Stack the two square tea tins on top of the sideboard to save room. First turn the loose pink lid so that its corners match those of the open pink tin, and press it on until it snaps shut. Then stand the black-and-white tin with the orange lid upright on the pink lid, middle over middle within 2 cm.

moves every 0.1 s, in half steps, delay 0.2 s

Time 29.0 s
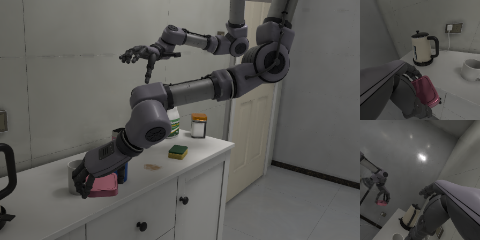C515 R468536555478574436458434438096t515488623i526605625m505606625r484606622l460602603e562509630 L461591439492593536598500522075t513496625i525407626m505406625r485408621l464413610e556516460

L500500485491504500500
L501500494
hold
hold
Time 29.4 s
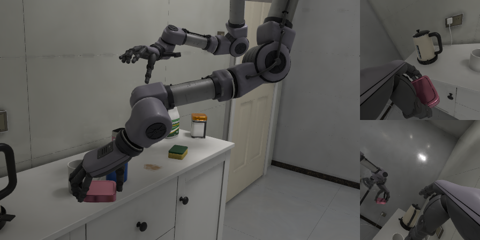C515 R468536555478574436458434438096t515488623i526605625m505606625r484606622l460602603e562509630 L462591434493596527598502518075t514496625i525407626m505406625r485408621l464413610e556516459

hold
Lt507444485r500510500 B500498497
B499493489
B498485476
B496477464
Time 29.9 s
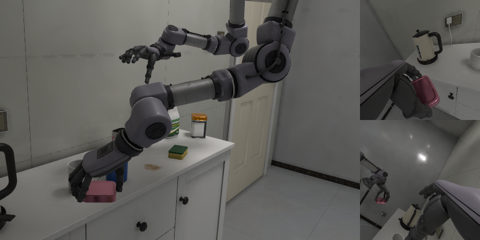C515 R468536556477574436457434439096t515488623i526605625m505606625r484606622l460602603e563509631 L461591435493596527598502518075t515496625i525407626m505406625r485408621l464413610e555516460

B495470452
B493464442
B492459433
B491455427
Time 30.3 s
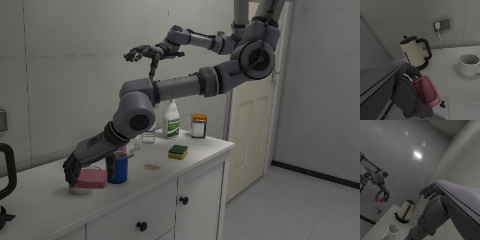C515 R470536578470574440450434444096t515488623i526605625m505606625r484606622l460602603e575509644 L449591459496596528600502506075t515496625i525407626m505407625r485408621l464413610e544516475

B491453424
B491453423
B491453423
B491454425
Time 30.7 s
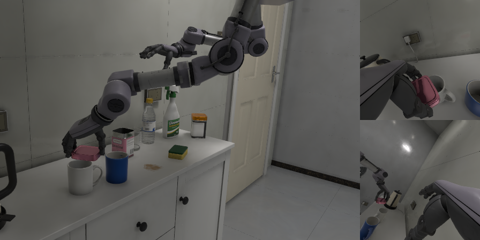C515 R482536619458574447439434456096t515488623i526605625m505606625r484606622l460602603e599509660 L435591507503596528599502484075t515496625i525407626m505407625r485408621l464413610e531516503

B491457430
B492460435
B494467445
B495473456
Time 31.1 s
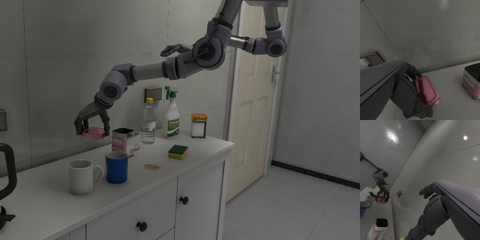C515 R502536656447574458431434470096t515488623i526605625m505606625r484606622l460602603e625509671 L432591557509596527593502463075t515496625i525407626m505407625r485408621l464413610e525516531

B496480467
B498487479
hold
hold
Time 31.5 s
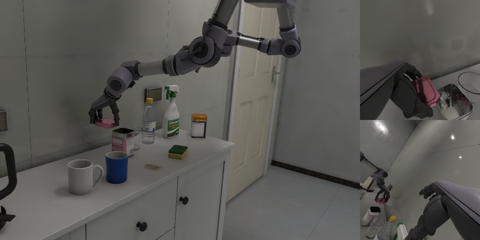C515 R517536675442574465428434479096t515488623i526605625m505606625r484606622l460602603e638509674 L435591585512596525588502452075t515496625i525407626m505407625r485408621l464413610e524516546

hold
hold
hold
hold
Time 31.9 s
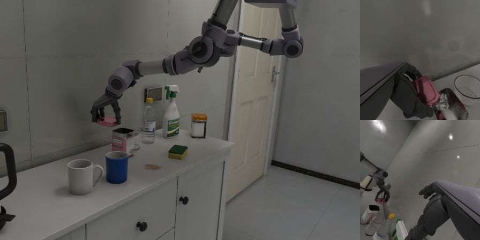C515 R517536675442574465428434479096t515488623i526605625m505606625r484606622l460602603e638509674 L435591586512596525588502452075t515496625i525407626m505407625r485408621l464413610e524516546

hold
L515502506502500496500
L529506513501500492500
L545512522501500487500
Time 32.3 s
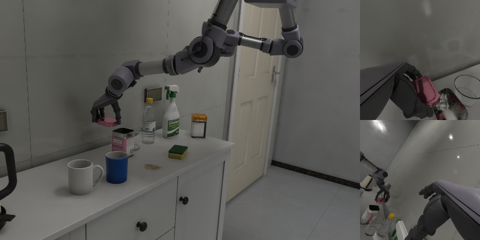C515 R517536675442574465428434479096t515488623i526605625m505606625r484606622l460602603e638509674 L436591587513596526588501452075t515496625i525407626m505407625r485408621l464413610e525516546

L552516525503500484500
L543522521504500486500
L524526510501502492500
L509524504
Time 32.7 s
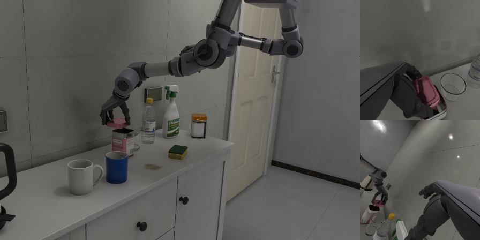C515 R517536675442574465428434479096t515488623i526605625m505606625r484606622l460602603e638509674 L446594591522594527587494452075t515496625i525407626m505407625r485408621l464413610e529518548

L504520502
L502512501
L504504502t505444485i498531499m500519498r500509500
L504500502i498531499r500509500
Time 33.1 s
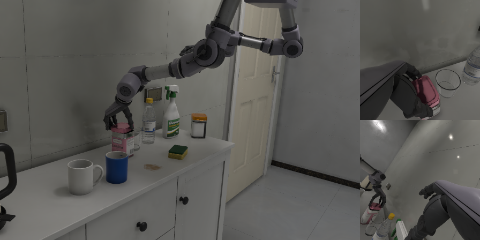C515 R517536675442574465428434479096t515488623i526605625m505606625r484606622l460602603e638509674 L448599592524593527587492451075t515496625i525407626m505407625r485408621l464413610e528517549

L506502501499500502500i498531498r500509500
L506504502497500507500
L506506502497500512500
L506506502495500515500
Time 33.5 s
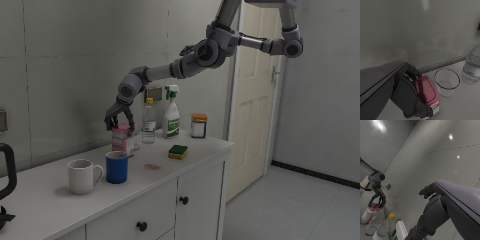C515 R517536675442574465428434479096t515488623i526605625m505606625r484606622l460602603e638509674 L449599592523594527587493451075t515496625i525406626m505407625r485408621l464413610e529518549

L504506502496500514500
L502504501499500508500
hold
hold
